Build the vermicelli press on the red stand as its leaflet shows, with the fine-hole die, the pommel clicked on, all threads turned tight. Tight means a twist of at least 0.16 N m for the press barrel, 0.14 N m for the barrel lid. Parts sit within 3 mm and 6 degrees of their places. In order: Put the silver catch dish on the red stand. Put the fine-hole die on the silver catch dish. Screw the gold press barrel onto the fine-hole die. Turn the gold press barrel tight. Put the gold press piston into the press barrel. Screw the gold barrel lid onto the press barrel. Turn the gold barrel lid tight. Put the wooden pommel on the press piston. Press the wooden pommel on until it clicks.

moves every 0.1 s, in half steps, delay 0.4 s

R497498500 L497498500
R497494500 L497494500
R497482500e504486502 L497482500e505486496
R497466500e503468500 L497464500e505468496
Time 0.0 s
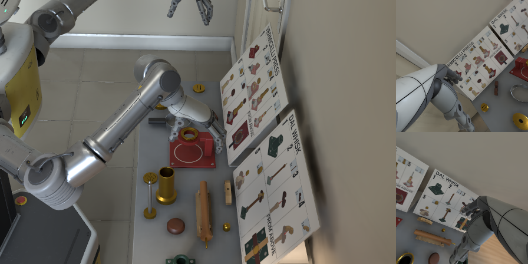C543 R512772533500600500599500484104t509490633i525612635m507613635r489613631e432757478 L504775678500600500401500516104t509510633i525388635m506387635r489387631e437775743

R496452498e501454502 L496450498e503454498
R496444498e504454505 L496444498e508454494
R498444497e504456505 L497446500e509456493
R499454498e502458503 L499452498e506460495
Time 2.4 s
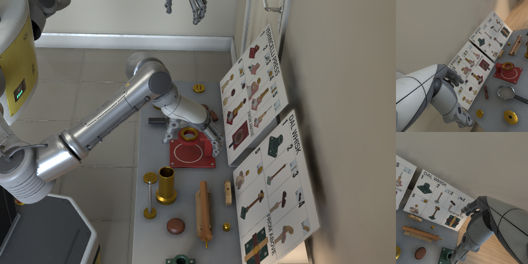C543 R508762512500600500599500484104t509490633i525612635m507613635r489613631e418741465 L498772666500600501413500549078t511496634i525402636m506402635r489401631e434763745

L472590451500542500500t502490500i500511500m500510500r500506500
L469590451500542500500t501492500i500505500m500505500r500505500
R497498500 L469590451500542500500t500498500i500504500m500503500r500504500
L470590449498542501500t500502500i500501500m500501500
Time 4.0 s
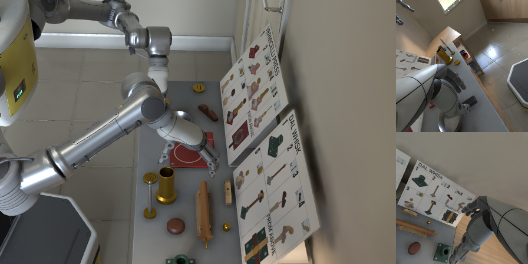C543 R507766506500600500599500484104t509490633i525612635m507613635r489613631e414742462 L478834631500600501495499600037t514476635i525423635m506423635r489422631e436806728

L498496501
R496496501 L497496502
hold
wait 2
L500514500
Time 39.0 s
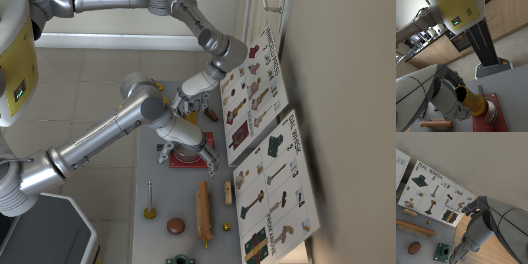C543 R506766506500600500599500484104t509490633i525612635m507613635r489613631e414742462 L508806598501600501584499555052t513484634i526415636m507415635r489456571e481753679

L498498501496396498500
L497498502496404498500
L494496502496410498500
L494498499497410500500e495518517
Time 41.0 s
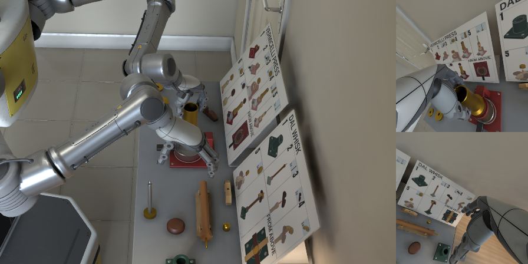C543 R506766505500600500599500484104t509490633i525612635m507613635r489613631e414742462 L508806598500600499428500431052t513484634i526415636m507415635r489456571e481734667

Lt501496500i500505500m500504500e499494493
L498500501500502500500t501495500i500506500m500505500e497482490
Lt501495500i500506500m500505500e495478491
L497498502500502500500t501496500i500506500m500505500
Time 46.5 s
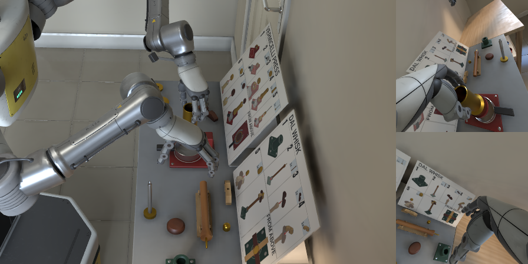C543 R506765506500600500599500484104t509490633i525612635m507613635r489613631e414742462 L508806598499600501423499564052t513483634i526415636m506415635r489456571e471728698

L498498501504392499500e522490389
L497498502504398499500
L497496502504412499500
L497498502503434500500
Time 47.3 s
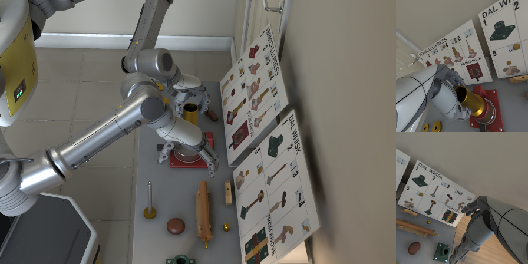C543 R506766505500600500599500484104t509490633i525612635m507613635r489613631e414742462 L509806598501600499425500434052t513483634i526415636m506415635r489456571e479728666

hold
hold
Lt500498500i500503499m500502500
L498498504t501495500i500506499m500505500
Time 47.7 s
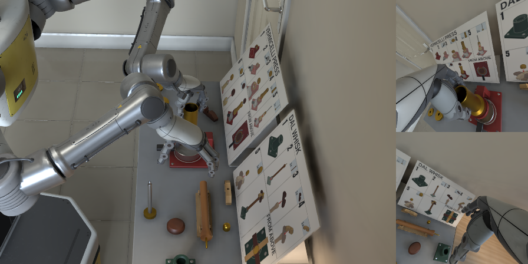C543 R506765506500600500599500484104t509490633i525612635m507613635r489613631e414742462 L508806598500600500428500431052t513483634i526415636m506415635r489456571e479728664

L498498504500502500500
Lt501496500i500504500m500505500
L500498503500502500500t501497500i500504500m500505500
L500498503500506500500t500501500i500499500e499496498
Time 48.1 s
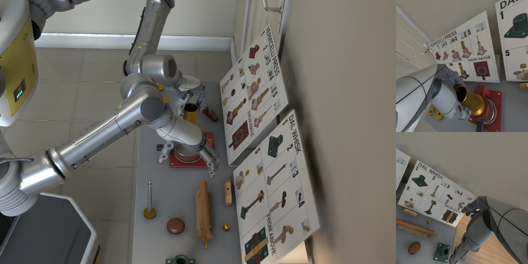C543 R506766505500600500599500484104t509490633i525612635m507613635r489613631e414742462 L508806598500600500428500431045t513480634i526419635m506418635r489456571e479728664

L498498501500526500500t500496499i499501500m500502499
L497498502499550498500t501485497i499505499m500505498r500500498
L497500502499576498500t502475494i499511498m500510496r500500497
L498500504500596500500t502475494i499511498m500511496r500500497e488504585
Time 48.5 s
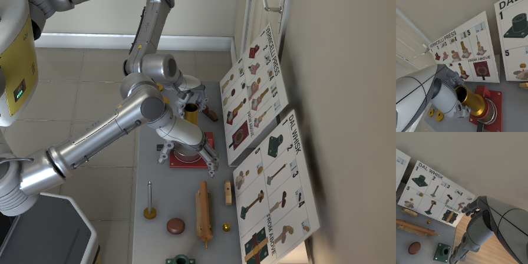C543 R506766506500600500599500484104t509490633i525612635m507613635r489613631e414742462 L509806598500600500426500433041t514480634i526422635m506422635r489456571e479728665

L500498503498604501500t502475494i499512498m500512496r500500497
L500498503498608501500t502475494r500500497e478512601
L500500503497608500500t502475494r500500497
L500500503497608500500t502475494m500512497r500500497e472502581
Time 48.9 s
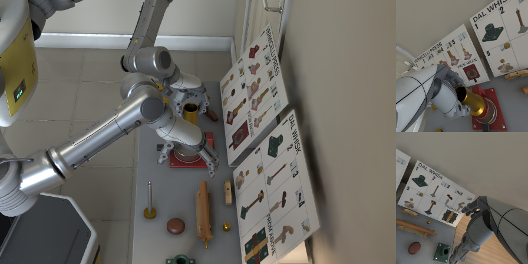C543 R506765506500600500599500484104t509490633i525612635m507613635r489613631e414742462 L508806598500600501403500477038t514477633i526423635m506422635r489456568e478727677

L498500504498606501500t502475494r500499497
L497500502498602501500t502475494r500499497
L498500501497586502500t502475493r500499497e486444488
L500500503497568502500t502475493r500499498
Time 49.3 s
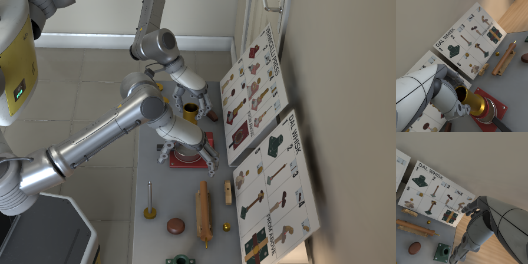C543 R506765506500600500599500484104t509490633i525612635m507613635r489613631e413742462 L508806598500600501415499553038t514477634i526423635m506423635r489456565e473728696

L501500502500556500500t502475493e501472472
L500500500500556500500t501476493r499499499e517544499
L500500500500570500500t501475493e531610517
L500500503500584503500t502474493
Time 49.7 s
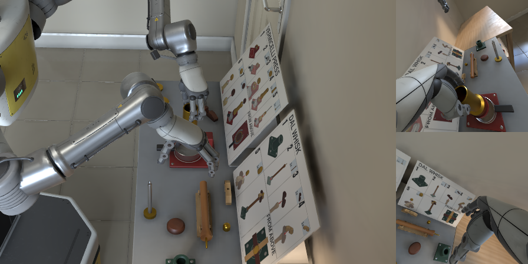C543 R506765506500600500599500484104t509490633i525612635m507613635r489613631e414742462 L508806598500600500463499593037t514476634i526423635m506423635r489455561e469718696

L498500501500596503500t502475494
L497500500501604502500t501475494
L497500500501608502500t501476494e538558409
L497500500502606503500t501475494
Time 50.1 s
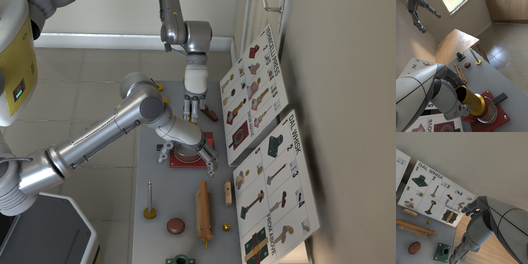C543 R506765506500600500599500484104t509490633i525612635m507613635r489613631e414742462 L508806598501600500512500599037t514477634i526423635m506423635r488454560e473733697

L497500500502594503500t501475494
L497500500503578500500t501475493e516518411
L496498501503550500500t501475493
L496498501503522500500t501475493
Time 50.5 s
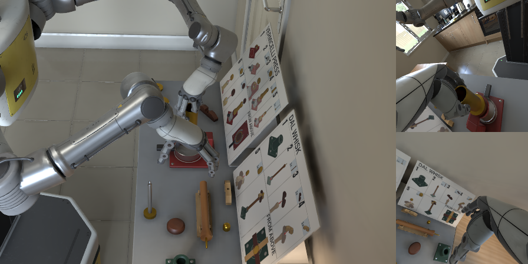C543 R506765506500600500599500484104t509490633i525612635m507613635r489613631e414742462 L508806598501600499577500563037t514477634i526423635m506423635r488454560e480745682

Lt501475493i498511497
Lt501475493
Lt501478494i498510497m500511496
Lt500490498i499505499m500505498
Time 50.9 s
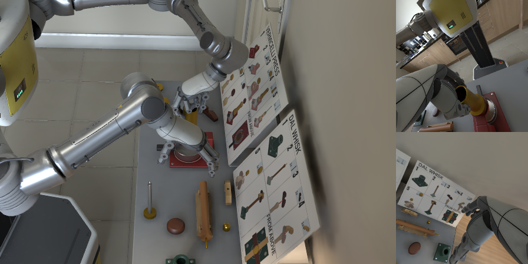C543 R506766506500600500599500484104t509490633i525612635m507613635r489613631e413742462 L509806598500600499596500530037t514477634i526423635m506423635r488454560e482747671

L497500500500498500500t500499500i500500501m500500501
Lt500501500i500499500m500499500
L496498501500496500500i500499500m500499500
L497500502503480500500i500499500m500499500
L498498501501458502500t500501500i500498500m500498500
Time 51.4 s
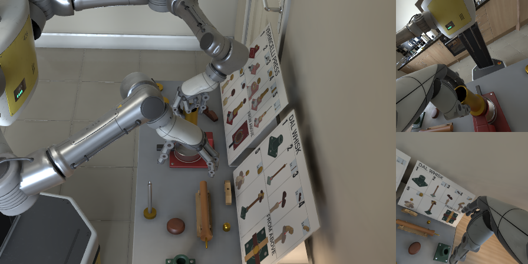C543 R506765506500600500599500484104t509490633i525612635m507613635r489613631e413742462 L508806598500600499596500530039t514478634i526423635m506422635r488454560e482747671

L498498504500430500500t499504500i500494500m500494500r500501502e488490563
L497498505499408498500t499505500r500501505
L497496505499394498500r501503507e473466592
L498496504497392500500t500501500i499499500r501502507
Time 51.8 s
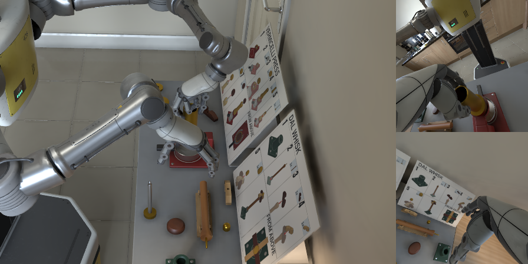C543 R506766505500600500599500484104t509490633i525612635m507613635r489613631e413742462 L508807597500600501590500544043t514480634i526421636m506421636r488454560e482747674

L500496503497398500500t500499500r501501506e467442564
L500498503497408500500r500500504
L498498501498416497500
L497498502498424497500
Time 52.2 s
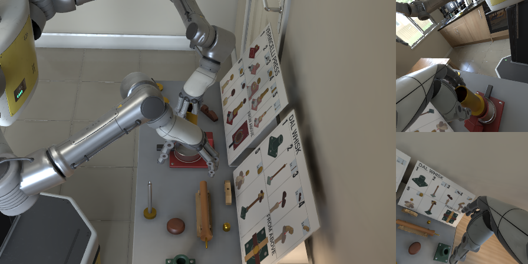C543 R506765506500600500599500484104t509490633i525612635m507613635r489613631e413742462 L509807598500600502539498592053t513485634i526416635m506416635r489457567e477740692

L494496502496430498500e489478511
L494498502497428500500
L495502504499418498500
L498500501499404498500
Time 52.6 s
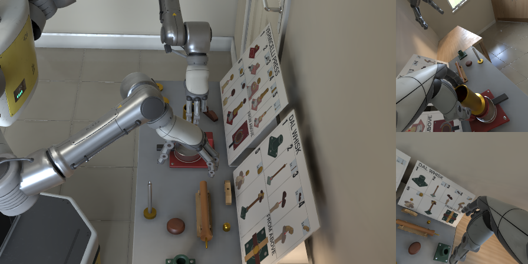C543 R506765506500600500599500484104t509490633i525612635m507613635r489613631e414742462 L509807598500600502478498598051t513483634i525416635m506416635r489457571e471725698

L500496500498396497500
L499496498499392496500e529514437
L499498498500392497500
L500498500502392499500e529492398
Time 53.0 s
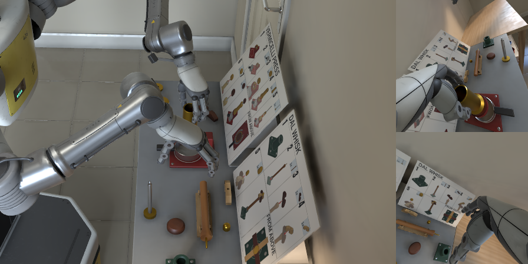C543 R506765506500600500599500484104t509490633i525612635m507613635r489613631e414742462 L508807598499600501427498568051t513483634i525416635m506416635r489457571e471731700

L498498501502392499500
L498496501503394498500
L497496502504408499500e514502408
L497496502504426499500
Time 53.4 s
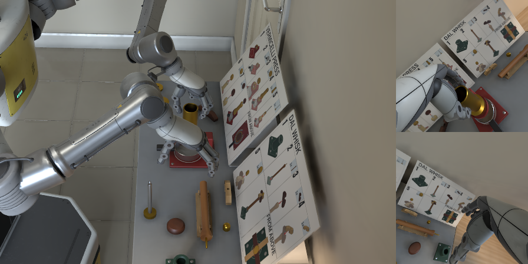C543 R506765506500600500599500484104t509490633i525612635m507613635r489613631e414742462 L509807598499600499400499497051t513483634i525416635m506416635r489457571e477732685

L497496502503456500500
L497498502503482500500
hold
hold
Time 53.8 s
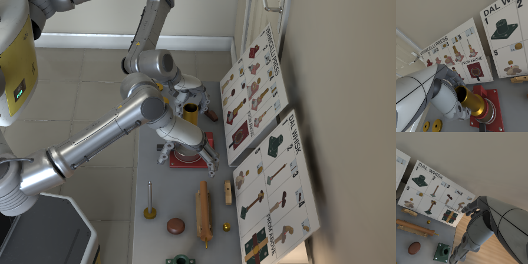C543 R506766505500600500599500484104t509490633i525612635m507613635r489613631e414742462 L509806598500600499423499436051t513483634i525416635m506416635r489457571e480732668

Lt500499500i500501500m501501500
L500498503500502500500t501495500i500505500m501505500
Lm500505500
L498498504500502500500t501495500i500505500m500505500
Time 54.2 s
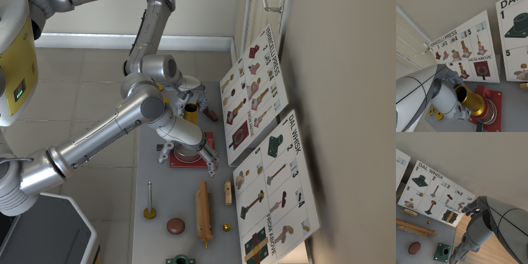C543 R506765506500600500599500484104t509490633i525612635m507613635r489613631e414742462 L508806598500600500428500431051t513483634i525416635m506416635r489457571e480732665

L497498502500502500500t501496500i500505500m500505500
L497498502500506500500t500501500i500505500m500505500
L498500501500526500500t500497500i500502500m500502500
L498500501500550500500t501486498i499506499m500506498r500500498e496496537
L497498502500576500500t502476494i499510497m500510496r500500497
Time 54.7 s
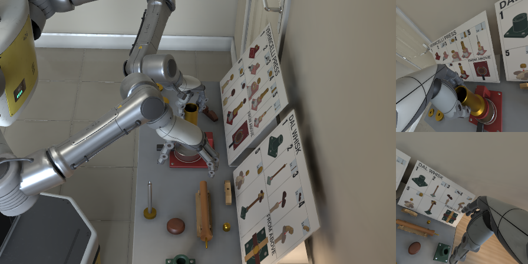C543 R506765506500600500599500484104t509490633i525612635m507613635r489613631e414742462 L508806598500600500427500432042t514479634i525421635m507421635r489457571e480732666

L497498502497596500500t502474493i499511497m500512496r500500497
L498498504497606500500t502473493i499514497m499514496r500500497e481508602
L500498503497608500500t502474493r500500497
L498498501498608501500t502474493r500500497
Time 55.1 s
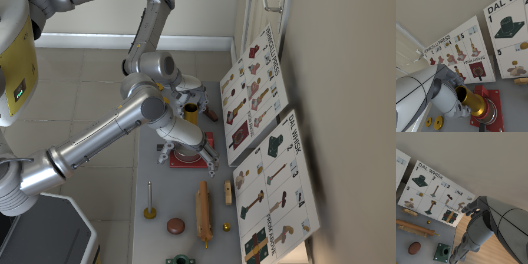C543 R506766506500600500599500484104t509490633i525612635m507613635r489613631e414742462 L509807598500600501412500452039t514478634i525423636m507422636r489457570e479731673

L498498504498606501500t502474493i498513497r500499497e471500576
L498498504497606500500t502474493m500513495r500499497
L497500502498602501500t502474493r500499497e480466523
L497500502497590502500t502474493r500499497e485442491
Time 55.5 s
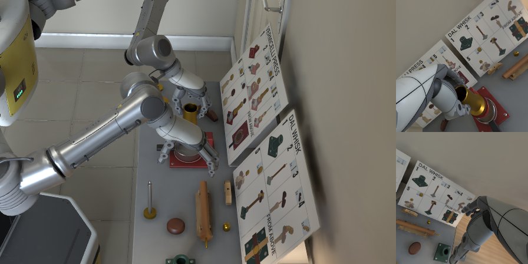C543 R506765506500600500599500484104t509490633i525612635m507613635r489613631e413742462 L508807598500600501403500526037t514477634i526424635m506423635r489456566e475733693

L500498503497574502500t502474493
L501498502498564501500t502474493r500499499e506494482
L501498502500568500500t502474493r500499499e521564501
L500498503500578500500t502474493m500513496e531608501
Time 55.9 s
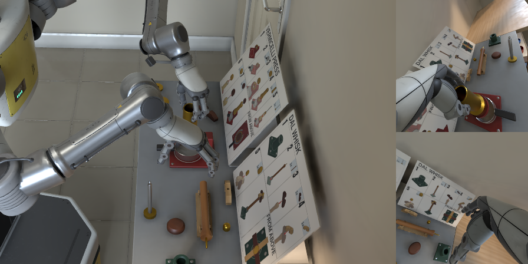C543 R506765506500600500599500484104t509490633i525612635m507613635r489613631e413742462 L508807598500600502448499585037t514477634i526423635m506423635r489455562e470725699

L500498503500586503500t502474493
L498498501500596503500t502474493
L497498500501604502500t501474493
L498498501501608502500t501474493e537544398
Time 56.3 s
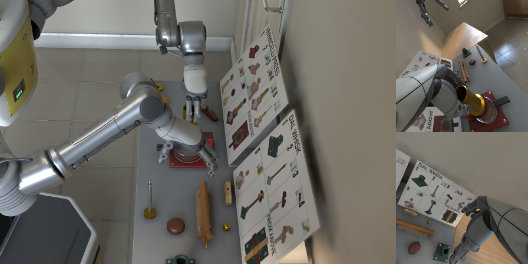C543 R506765505500600500599500484104t509490633i525612635m507613635r489613631e414742462 L508807598501600501496499600037t514477634i526423635m506423635r489454560e473733698

L498498501501604502500t501474493
L497498500501588502500t501474493
L496498501503568500500t501474493e513500419
L496498501503538500500t501474493
